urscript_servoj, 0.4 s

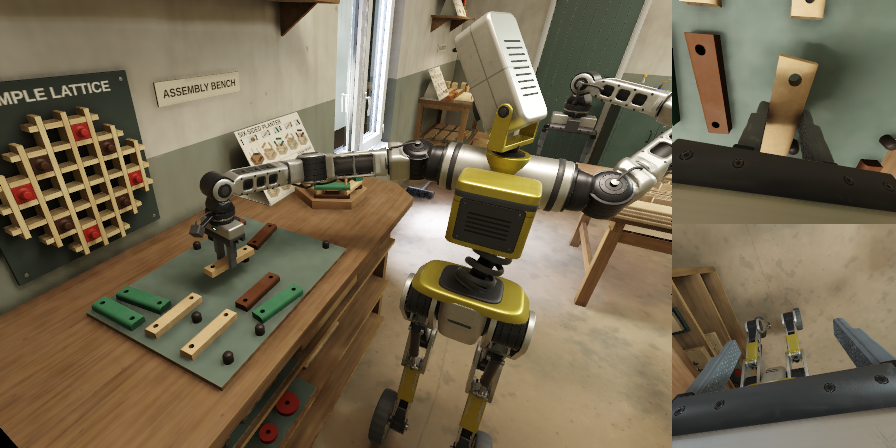R joints 129 39 -99 104 -57 97 -115, 377 -142 295, 0 0 -100, 0 -100 0, 110. L joints 112 113 57 55 105 95 6, -353 581 80, 0 1 -100, 15 99 1, 35. Torso joints 402. Base. Camera -909 -13 632, 78 39 -49, 46 -88 3
servoj([2.2455, 0.6738, -1.7349, 1.8177, -0.9998, 1.7013, -2.0037]) # right
rq_move(0) # right
servoj([1.9468, 1.9800, 1.0020, 0.9602, 1.8245, 1.6584, 0.1095]) # left
rq_move(174) # left
set_torso([0.402])
set_base([0.000, 0.000, 0.0000])

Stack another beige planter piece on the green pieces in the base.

servoj([2.2452, 0.6748, -1.7349, 1.8178, -0.9998, 1.7012, -2.0045]) # right
servoj([2.0761, 1.5602, 1.0014, 1.3743, 1.5813, 1.6316, 0.2265]) # left
rq_move(195) # left
set_base([0.000, 0.000, 0.0001])
